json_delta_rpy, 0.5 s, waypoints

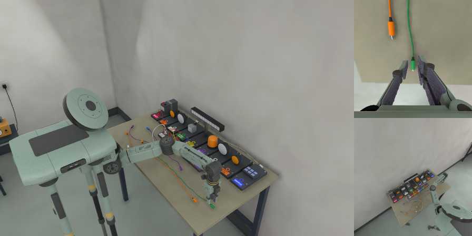R 595 -507 51, 0 1 -100, 100 2 0, 24. Base. Camera -169 -1246 1301, 49 68 -55, 81 -59 -1

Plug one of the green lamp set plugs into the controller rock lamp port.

{"arm": {"position": {"x": 0.0, "y": 0.1, "z": -30.4}}, "base": {"forward": -0.1, "left": 0.1, "turn_left": 0.0}}
